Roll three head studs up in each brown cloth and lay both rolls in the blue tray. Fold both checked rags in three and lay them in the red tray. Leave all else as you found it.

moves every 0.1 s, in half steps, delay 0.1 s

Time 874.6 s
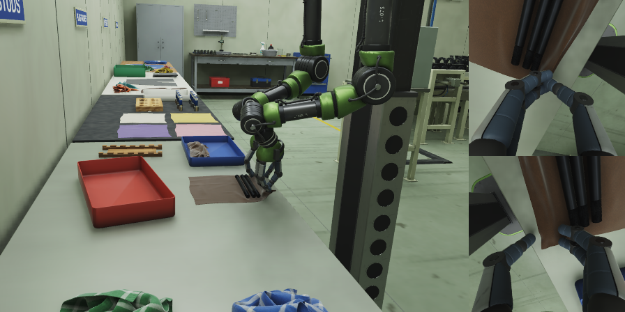C517 R524620599495600496400495505036t500473646i512526647m488526647e572530650 L527615552498600504589500546000t500503644i512500646m488500646e594531533

R500506500
R500508500
R500506500
R500504500
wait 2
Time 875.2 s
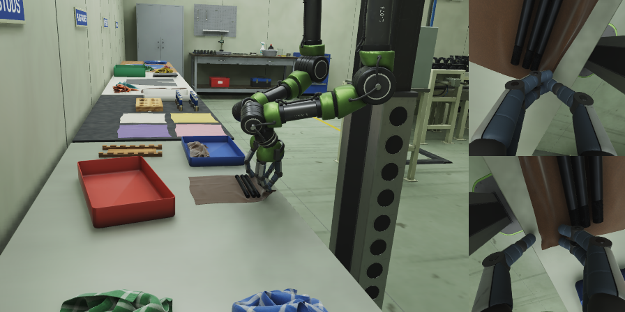C517 R524621599496600496400496504035t500473645i512526647m488526647e572530649 L527615552498600504589500546000t500503644i512500646m488500646e594531533

hold
Rt500504500i500494500m500495500
R500504500503500499500
R498504499505500497500t500505500m500495500
R496504499506500496500t500504500i500494500m500495500
R492504499506500496500t500504500i500494500m500495500
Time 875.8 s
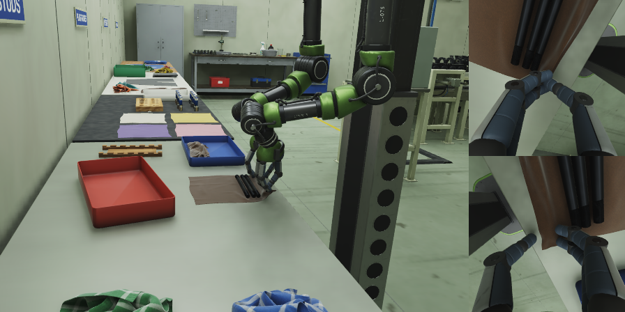C517 R524621599497600498400497504027t500476645i512520647m488521647e570531649 L527615552498600504589500546000t500503644i512500646m488500646e594531533

R491502501t500504500i500494500m500495500
R491502501t500504500i500494500m500495500
R493502502t500504500i500495500m500495500
R493502502t500504500i500495500m500495500
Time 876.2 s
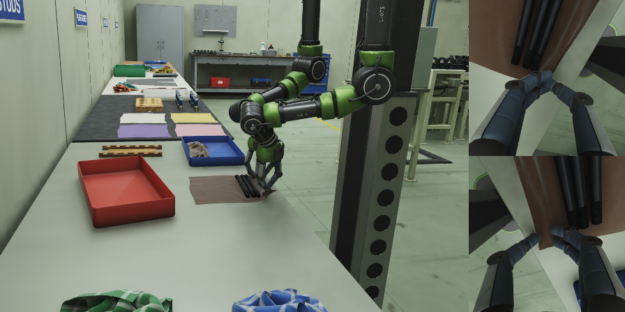C517 R523621599499600500400499504017t500480645i512514647m488515646e569531647 L527615552498600504589500546000t500503644i512500646m488500646e594531533

R493502502t500504500i500495500m500495500
R493502502t500504500i500495500m500495500
R493504502t500504500i500495500m500495500
R493504502t500504500i500495500m500495500
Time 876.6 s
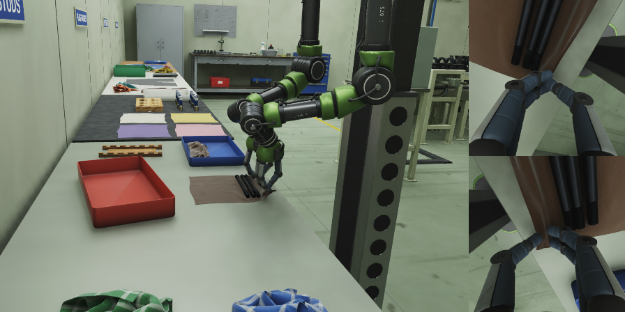C517 R521621599499600500400499504007t500485645i512508647m488510646e568531647 L527615552498600504589500546000t500503644i512500646m488500646e594531533

R493504502t500504500i500495500m500496500
R495504503t500504500i500495500m500496500
R497504501t500504500m500496500
R499506502t500504500m500496500
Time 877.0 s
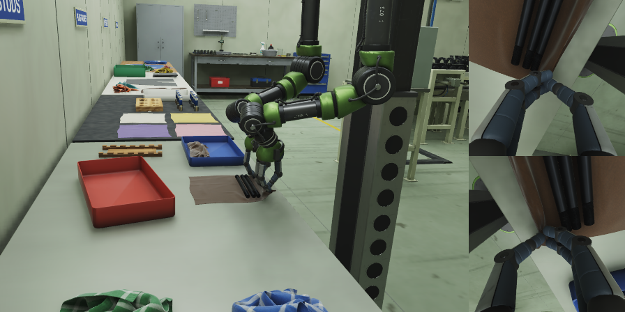C517 R520621599499600500400499504000t500490645i512502646m488504646e567531646 L527615552498600504589500546000t500503644i512500646m488500646e594531533

Rt500504500
Rt500505500m500498500
R499506502t500505500
R499506502t500506500
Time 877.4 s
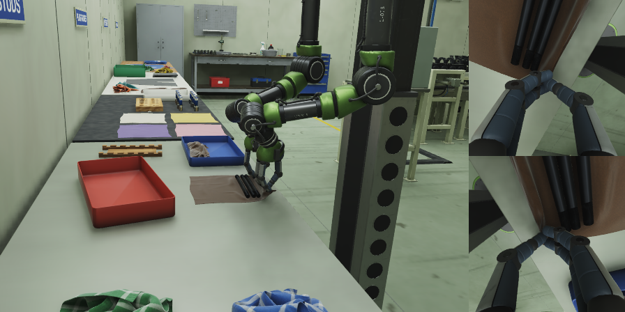C517 R520621599499600500400499504000t500491646i512502647m488502647e567531646 L528615552498600504589500546000t500503644i512500646m488500646e594531533

R499506502t500507499
Rt500505499
Rt500510495i500491496m500492496
Rt500518490i500484492m500485493
Rt500523486i500480489m500481490
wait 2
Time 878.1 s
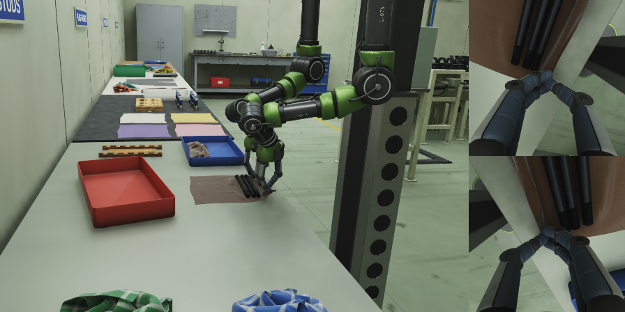C517 R520621599499600500400499504000t500495645i512501647m488500646e567531646 L527615552498600504589500546000t500503644i512500646m488500646e594531533

R502500501
R502498501
R502496501
R501492503
R501486503499500497500
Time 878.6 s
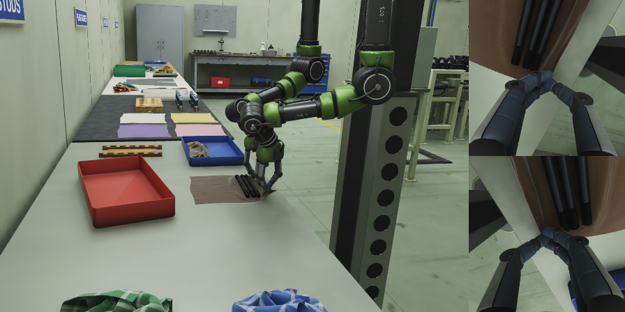C517 R520621598499600500400499504000t500496644i512500646m488500646e567531646 L527615552498600504589500546000t500503644i512500646m488500646e594531533

R499480502496500499500i500484491
R496478501
R494480500496500501500t500519489m500484491
R490482499494500500500
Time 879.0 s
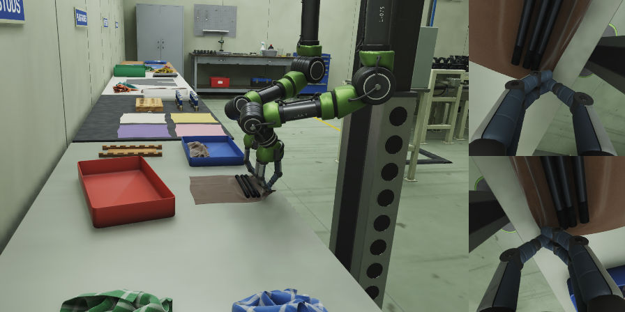C517 R519618599500600498400500504000t500497644i512499646m488499646e568531646 L527615552498600504589500546000t500503644i512500646m488500646e594531533

R490484499
R491488497
R494492498498500499500
hold
